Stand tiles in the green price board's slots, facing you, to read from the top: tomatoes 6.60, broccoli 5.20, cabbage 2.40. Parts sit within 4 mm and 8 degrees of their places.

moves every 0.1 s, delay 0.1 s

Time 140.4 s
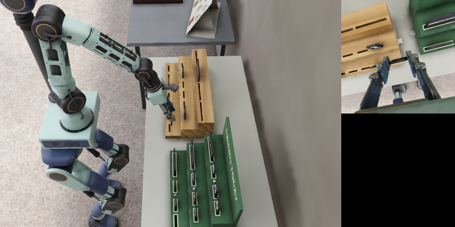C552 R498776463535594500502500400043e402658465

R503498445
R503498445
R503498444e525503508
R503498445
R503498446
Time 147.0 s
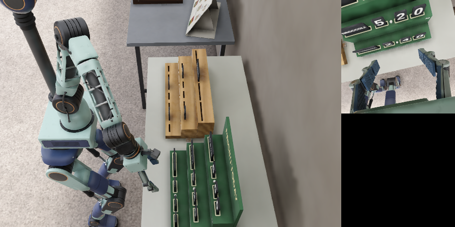C552 R482768388535594500502499400100e421662457

hold
hold
hold
hold
hold
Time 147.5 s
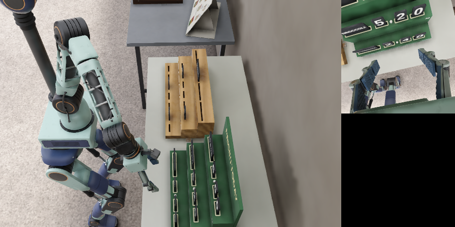C552 R482768388535594500502499400100e421662457

done
